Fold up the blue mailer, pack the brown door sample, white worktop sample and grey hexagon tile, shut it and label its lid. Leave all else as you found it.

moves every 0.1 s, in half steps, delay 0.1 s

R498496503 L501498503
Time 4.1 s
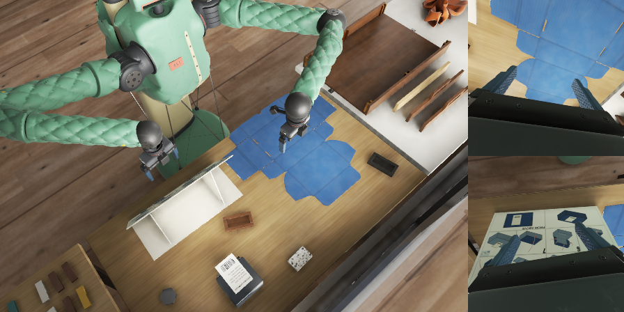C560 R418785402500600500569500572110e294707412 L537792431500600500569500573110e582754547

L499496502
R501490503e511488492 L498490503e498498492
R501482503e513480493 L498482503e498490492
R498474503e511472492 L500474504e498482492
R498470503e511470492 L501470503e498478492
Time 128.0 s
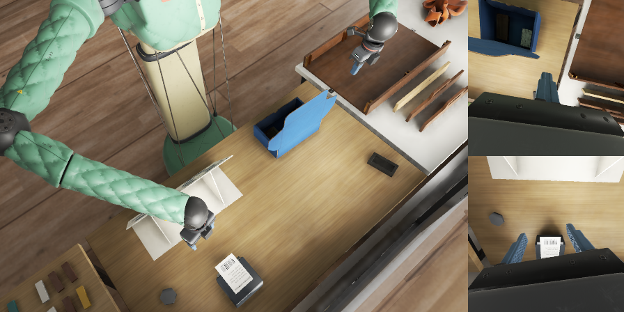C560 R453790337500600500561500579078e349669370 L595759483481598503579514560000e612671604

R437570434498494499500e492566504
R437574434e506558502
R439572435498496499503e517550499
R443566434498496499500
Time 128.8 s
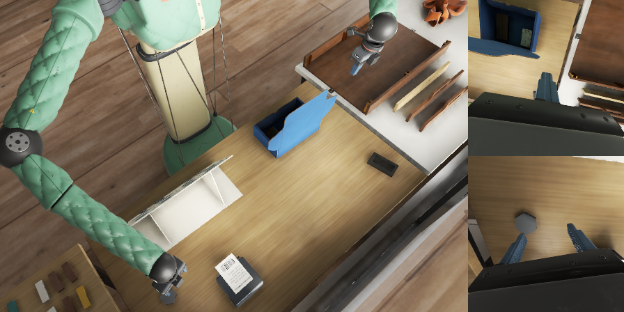C560 R428821308500600500556500583081e347690372 L595759483481598503579514560000e612670603

Re524520497
R497496501
hold
hold
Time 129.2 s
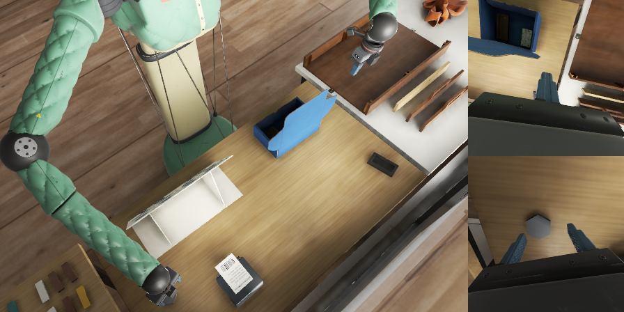C560 R423827303500600500555500583081e349693372 L595759483481598503579514560000e612670604

hold
R501496503
R501496503
hold
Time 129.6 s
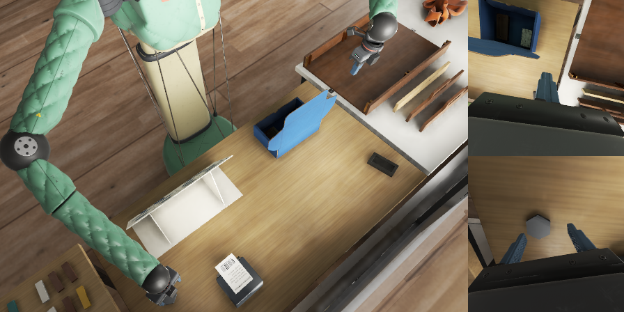C560 R424826303500600500555500583081e349693372 L595759483481598503579514560000e613670603

hold
R493502496500512500500
R488506490500526500500
R485510487500532500500
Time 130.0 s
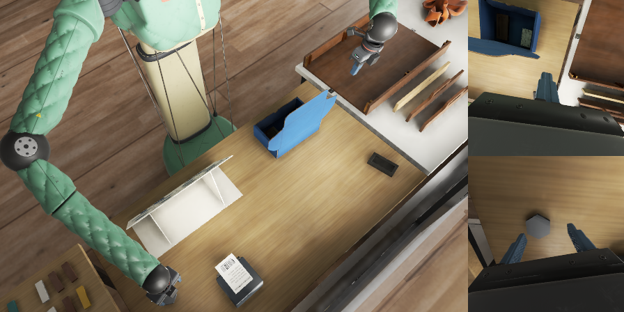C560 R423827303500600500558500581081e349694372 L595759483481598503579514560000e612670604

R485510487502530501500
R490516493502520501500
R496520499
R499520502
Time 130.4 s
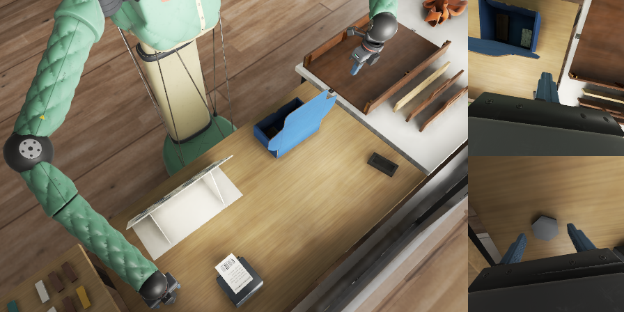C560 R421830300500600501573500568081e350697372 L595759483481598503579514560000e612670604

R499518502
hold
R499502504
hold
